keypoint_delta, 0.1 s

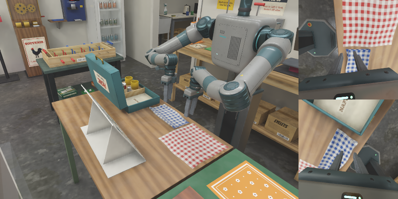R 132 648 1187, -2 100 -7, 55 7 83, 42. L 250 663 1034, -10 99 -4, -74 -10 -66, 42. Base. Camera 1526, 1 48 88, 100 -2 0

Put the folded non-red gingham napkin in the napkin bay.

R488501453523500490503500501 L489508435504502507503498508 B500500500
